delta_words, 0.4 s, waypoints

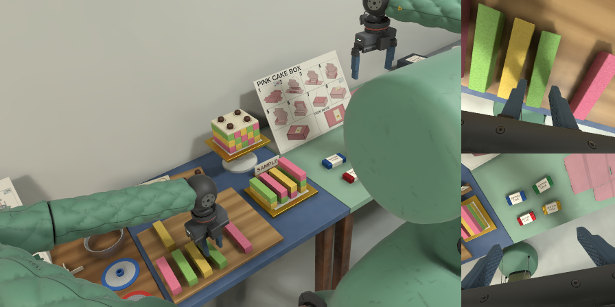R 375 500 1074, -1 100 0, 93 0 35, 110. L -151 801 689, 0 100 1, 79 0 61, 34. Camera 1642, -7 58 81, 99 12 0

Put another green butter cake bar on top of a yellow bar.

R left 1 up 1 L right 1 down 31 away 1 ccw 1
